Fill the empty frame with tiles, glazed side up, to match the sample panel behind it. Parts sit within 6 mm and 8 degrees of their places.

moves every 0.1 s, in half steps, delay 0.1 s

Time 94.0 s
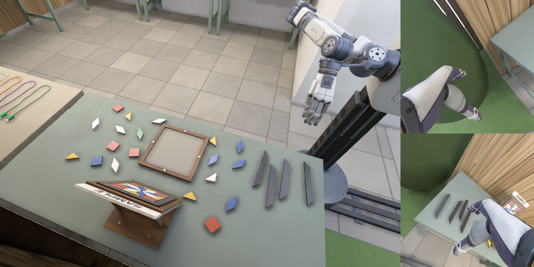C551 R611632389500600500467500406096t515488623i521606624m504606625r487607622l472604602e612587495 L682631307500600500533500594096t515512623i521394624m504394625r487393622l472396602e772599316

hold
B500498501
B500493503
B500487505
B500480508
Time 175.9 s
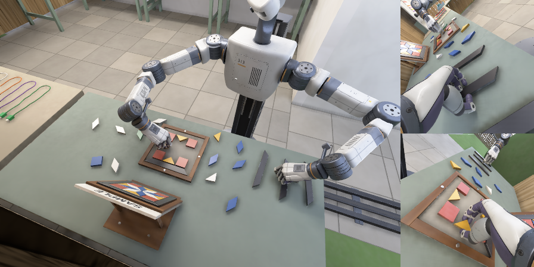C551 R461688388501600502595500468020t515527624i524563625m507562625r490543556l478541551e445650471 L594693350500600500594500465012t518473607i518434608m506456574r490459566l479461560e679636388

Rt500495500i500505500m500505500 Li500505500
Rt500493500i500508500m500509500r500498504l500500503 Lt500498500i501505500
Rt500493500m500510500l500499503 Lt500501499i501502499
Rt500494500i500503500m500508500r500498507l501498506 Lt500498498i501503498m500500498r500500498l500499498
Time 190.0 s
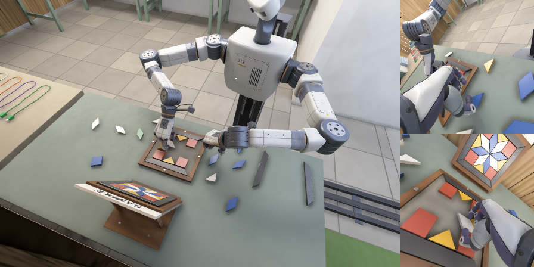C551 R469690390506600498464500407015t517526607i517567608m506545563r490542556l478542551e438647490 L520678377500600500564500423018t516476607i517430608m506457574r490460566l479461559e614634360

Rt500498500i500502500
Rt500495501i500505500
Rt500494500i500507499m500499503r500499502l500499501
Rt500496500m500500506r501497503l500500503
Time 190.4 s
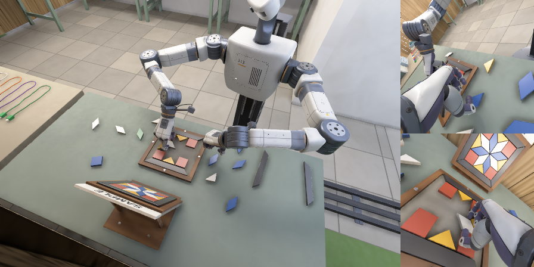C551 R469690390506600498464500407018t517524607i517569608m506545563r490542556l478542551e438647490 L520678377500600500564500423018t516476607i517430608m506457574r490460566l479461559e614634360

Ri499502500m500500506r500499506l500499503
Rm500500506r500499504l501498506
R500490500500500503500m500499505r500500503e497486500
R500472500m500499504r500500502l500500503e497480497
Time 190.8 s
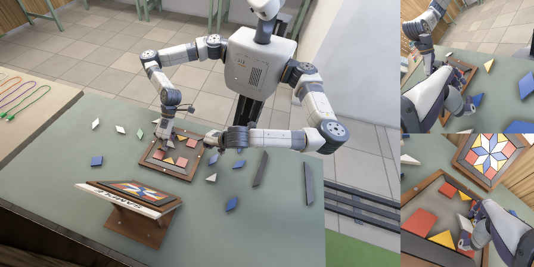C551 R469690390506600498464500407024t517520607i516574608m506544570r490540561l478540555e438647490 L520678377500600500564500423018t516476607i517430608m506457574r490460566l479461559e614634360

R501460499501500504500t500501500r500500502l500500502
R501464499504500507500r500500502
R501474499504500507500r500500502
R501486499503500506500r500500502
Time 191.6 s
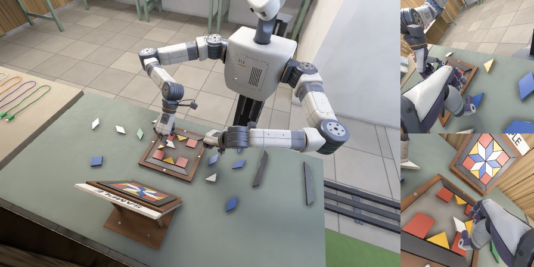C551 R469682390500600500464500407022t517521607i516573608m506543574r490540566l479539560e438642487 L520678377500600500564500423018t516476607i517430608m506457574r490460566l479461559e614634360

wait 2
Rt500499501i500501502m500500502
Rt501495508i500508510m499501512
Rt502484515i503520516m499510532
Rt501474515i503527513m499539546
Rt498473508i505522505m501559537
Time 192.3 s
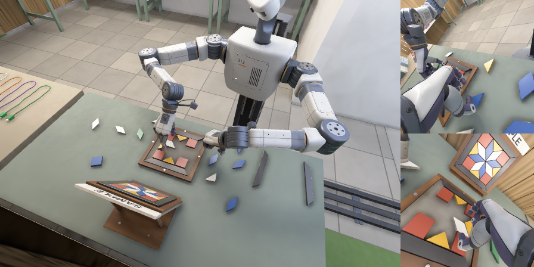C551 R469682390500600500464500407042t518511619i517589622m505547598r490540566l479539560e438642487 L520678377500600500564500423018t516476607i517430608m506457574r490460566l479461559e614634360

Ri505509501m501544518
Rt497493499i504503500m501526502
Rt499498499m500511499
Ri501501500
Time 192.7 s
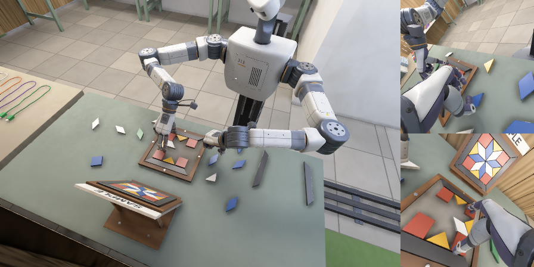C551 R469682390500600500464500407096t515488623i523605625m506601625r490540566l479539560e438642487 L520678377500600500564500423018t516476607i517430608m506457574r490460566l479461559e614634360

Rt500508501i500495501m500494500 L501500499
R507494502500494500500t500517501i500488500m500487500 L510500496500498500500
R514488503500488500500t499516501i500487500m500487500 L526500492500494500500
R528488507500476500500t499513500i500489500m500488500 L549500485500490500500
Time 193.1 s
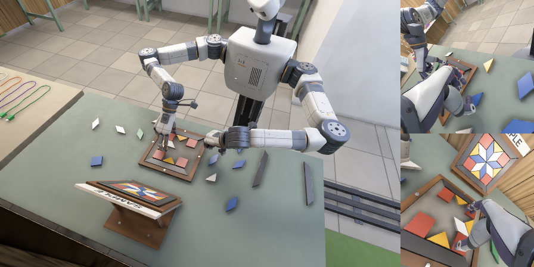C551 R470681390500600500466500406080t516500624i523595626m506595625r490540566l479539560e438642487 L521678376500600500564500424018t516476607i517430608m506457574r490460566l479461559e614634360

R541492511500464500500t500514500i500487500m500488500 L573500478500486500500e581494504
R555496515500452500500t500514500i500487500m500488500 L597500469500482500500e607494512
R565496516500444500500t500506500i500489500m500488500 L612498464500480500500e618496521
R569498518500440500500t500503500i500495500m500495500 L620500462501478499500e622500531
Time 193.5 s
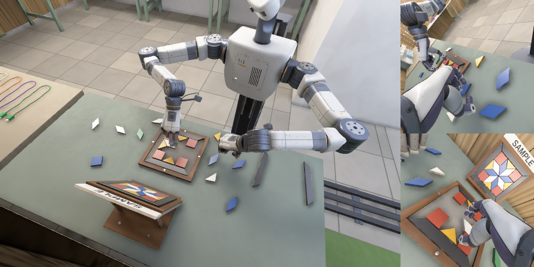C551 R478680392500600500493500400049t515516624i523580625m506581625r490540566l479539560e438641488 L537678371500600500572500431018t516476607i517430608m506457574r490460566l479461559e630633361

R569500518500440500500t500502500i500495500m500495500 L622500463501478499500e620500541
R567500516500440500500 L622500463501478499500e614502549
R569500518500440500500t500501500i500498500m500498500 L622500463500478500500e607500556
R569500518500440500500t501506499i500496499m500496499r500501498l500500498 L620500462500478500500e597496560
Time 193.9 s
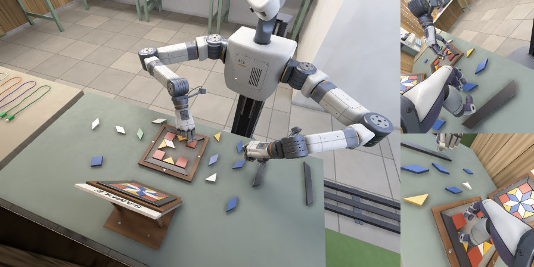C551 R493680396499600500536500407041t515519624i523574625m506574625r490540566l479539560e438641487 L562678363500600500582500443018t516476607i517430608m506457574r490460566l479461559e655634369

R569500518501440499500t500501500i500499500m500499500r500500501l500499500 L620502462501478499500e591496565
R569500518501440499500i500501500m500501500r500500501 L620502462501478499500e583496568
R567502516501440499500l500500501 L620500462500478500500
R567504516500440500500 L620500465499478499500
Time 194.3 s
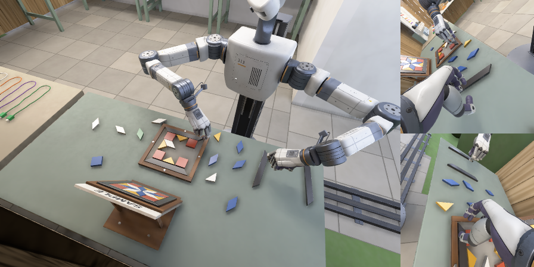C551 R507680400499600500571500430038t515520624i523573625m506573625r490540566l479539560e440642481 L587678356500600501590501457018t516476607i517430608m506457574r490460566l479461559e674633383

R567508516500440500500 L622500463500478497500
R560514515500446500500 L606500467501480499500
R550520513501456499500 L589500472500484500500
R535522511501468499500 L563500480499488499500
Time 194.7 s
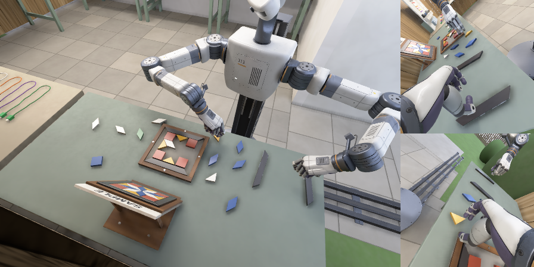C551 R520682403499600499593500463039t515520624i523574625m506574625r490540566l479539560e444646471 L610678349500600501596500471018t516476607i517430608m506457574r490460566l479461559e686632396

R521518508500480500500 L539500489499492499500
R508510503500490500500 L519500494
R503504500
hold
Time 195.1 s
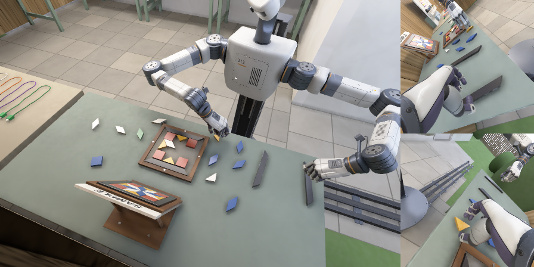C551 R524685404500600500597500476039t515520624i523574625m506574625r490540566l479539560e446648467 L618678346500600500597500476018t516476607i517430608m506457574r490460566l479461559e689631401

hold
hold
R500508500
R501516499
R501524499
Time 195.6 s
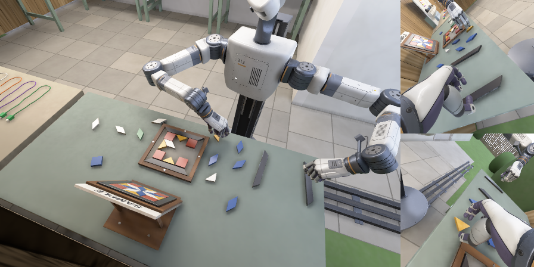C551 R524685404500600500597500476039t515520624i523574625m506574625r490540566l479539560e446649467 L618678346500600500597500476018t516476607i517430608m506457574r490460566l479461559e689631401

R501526499e500506503
R500520500
R500512500
hold
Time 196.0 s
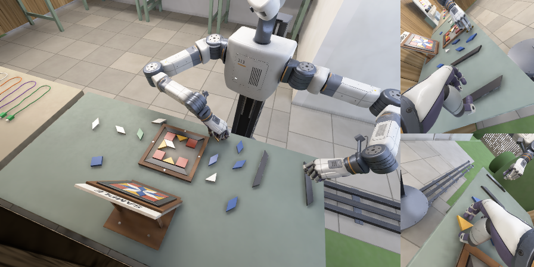C551 R524690404500600500597500476039t515520624i523574625m506574625r490540566l479539560e447650467 L618678346500600500597500476018t516476607i517430608m506457574r490460566l479461559e689631401

R500502500
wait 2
Rt500505500i500496500m500496500 L500502500
L500504500
Rt500505500i500496500m500496500 L500508500
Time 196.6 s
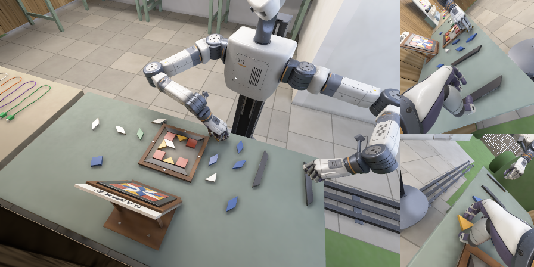C551 R524691404500600500597500475038t515521624i523573625m506574625r490540566l479539560e447651468 L618678346500600500597500476018t516476607i517430608m506457574r490460566l479461559e689631401

Rt500504500i500496500m500496500 L500514500
Rt500504500i500496500m500496500 L500522500
Rt500504500i500496500m500496500 L500530500501500501500
Rt500502500i501500500m501500500 L500536500
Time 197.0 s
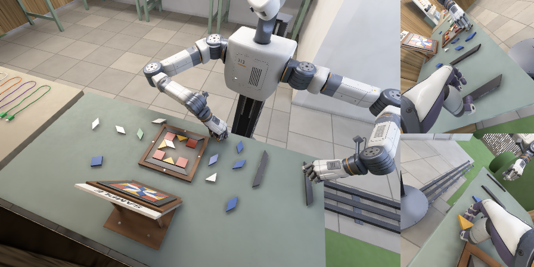C551 R524691404500600500597500475028t515525625i523568625m506568625r490540566l479539560e447651468 L618681346500600500597500476018t516476607i517430608m506457574r490460566l479461559e689631401

Rt500506498i500498499m500498499r500500499l500500499 L500540500
Rt501511497i499496499m500496498r500500497l501500497 L500536500
R500498500t501511497i499495499m500495498 L501528499
R500480500t501511498i499494499r500500497 L501514499
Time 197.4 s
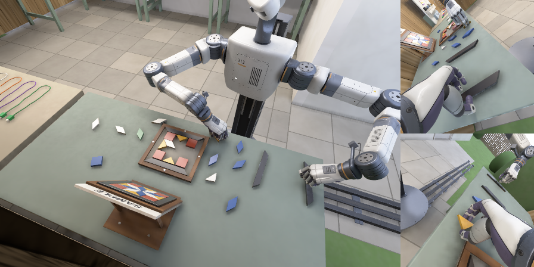C551 R524691404500600500597500475027t515527624i524568625m506568625r490540565l479539559e447651468 L618689346500600501597501476018t516476607i517430608m506457574r490460566l479461559e689632400

R499462499m500495499r500500497l501500497 L500506500
R492454494
R481458485r500500497
R464468470501502499500r500500497l500500498
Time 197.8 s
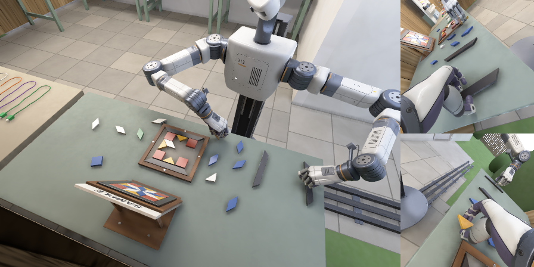C551 R524684404500600500597500475026t515527624i523568625m507568625r490540561l479539555e446648467 L618691346500600500597501476018t516476607i517430608m506457574r490460566l479461559e689632400

R448478459501504499500
R431490447500506500500
R421496439500506500500r500501498l500501498e502492493
R417504435500506500500e505492487
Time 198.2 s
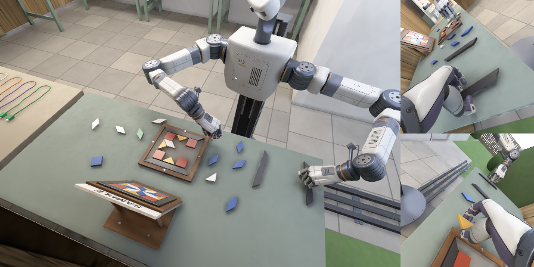C551 R514679396500600500596500473026t515527624i523568625m506568625r490540559l479539553e446646466 L618691346500600500597501476018t516476607i517430608m506457574r490460566l479461559e689632400

R416508433500506500500e508494485
R427514442499506501500r499501499l500501499
R439518453499506501500
R459518467
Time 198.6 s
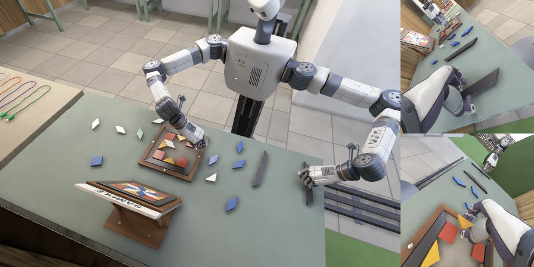C551 R497681383501600500595499469026t515527624i523568625m506568625r490541557l479541551e448645463 L618691346500600500597500476018t516476607i517430608m506457574r490460566l479461559e689632400

R472514479r500502499l500501500
R488508490
hold
hold
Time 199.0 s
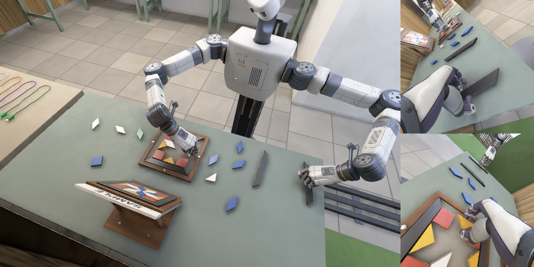C551 R491684378501600500595499468026t515527624i523568625m506568625r490543556l478542551e449646461 L618691346500600500597500476018t516476607i517430608m506457574r490460566l479461559e689632400

R500500500500502500500
hold
hold
R499502499 L500504500
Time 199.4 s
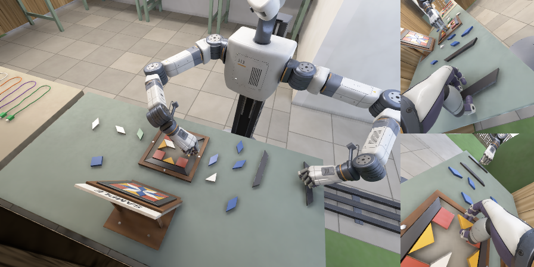C551 R491684378501600500594499467026t515527624i523568625m506568625r490543556l478542551e449646461 L618691346500600500597501476018t516476607i517430608m506457574r490460566l479461559e689632400

R499508499497500500500 L500506500500500497500
R499518499 L500510500
R499524501 L500510500
R500520500 L500508500
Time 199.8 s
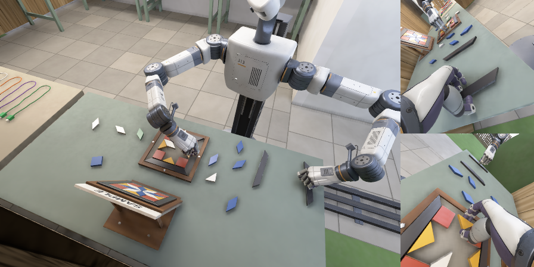C551 R490686377501600499594499467026t515527624i523568625m506568625r490543556l478542551e449647461 L618692346501600500597499476018t516476607i517430608m506457574r490460566l479461559e689632400

R500512500 L500506500
hold
hold
hold
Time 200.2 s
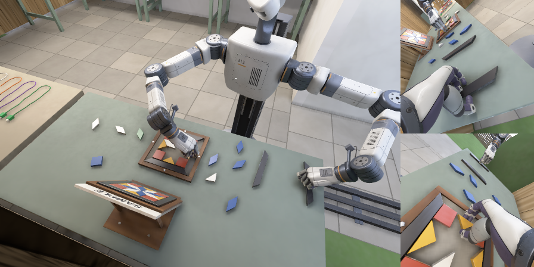C551 R490688378501600499594499467026t515527624i523568625m506568625r490543556l478542551e449649462 L618693346501600500597499476018t516476607i517430608m506457574r490460566l479461559e689632400

Rt501505499i500497499m500497499 Lt501495499i501505500
Rt500499500i500499500m500499500
Rt500498500i500502500m500502500 Li501505500
Rt500496500i500504500m500505500 Li500505500
R500502500t500494500i500507500m500507500r500499502l500499501 Lt500499500i500505500
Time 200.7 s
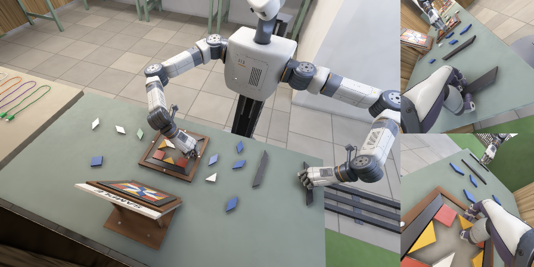C551 R490688378501600499594499467029t515525625i524569625m507569626r490543556l478542551e449649462 L618693346501600500597499476010t517472606i518435608m506457574r490460566l479461559e689632400

Rt500493500i500505500m500504500r500497503l500500503 Lt500501500i499500500
Rt500494500i500502500r500498506l500499503 Lt500500499i500502498
Rt500495500r500499504l501498506 Lt500497498i501504497m500500497r500500497l500500498
Ri500499500 Lt500496499i501506498
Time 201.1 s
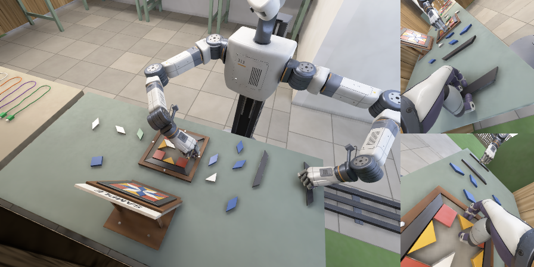C551 R491688378501600499594499467040t515520624i524575625m507574625r490540560l478541554e449649462 L618693346501600500597499476010t517472606i518437607m506457574r490460566l479461559e689632400

Rr500500502l500500503 Lt500495499m500500497r500500497l500500497
R500492500r500500502l500500502 L500484500i501507497m500500497r500500497
R500474500r500500502 L500456500t500495498i501508497m500500497r500500497l501499498
R500464500t500501500r500500502 L500440500499500501500t500494497m500500497r500500497l501499498
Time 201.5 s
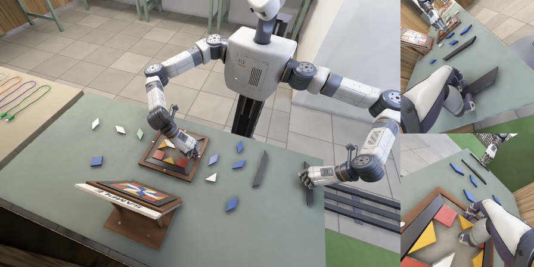C551 R491688378501600499594499467042t515517624i524574625m507574625r490540563l478540558e449649462 L618691346501600501597499476009t517471607i518437608m506457570r490460562l479460556e689632400

R500468500503500500500t500502500r500500502 L499446501
R500482500t500503500r500500502 L499468501m500500497r500499497l500500498
L499488499
R500498500 Lm500500497r500499498l500500498
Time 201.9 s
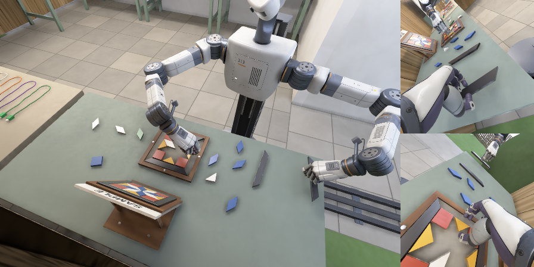C551 R491682378501600500594499467040t515519624i524574625m507574625r490540566l478540559e449646460 L618682346500600500597500476009t517471607i518437609m506457566r490459559l479460554e689631401

L500498500
Lm500499498r499499498l500499498
L500498500499500501500
hold
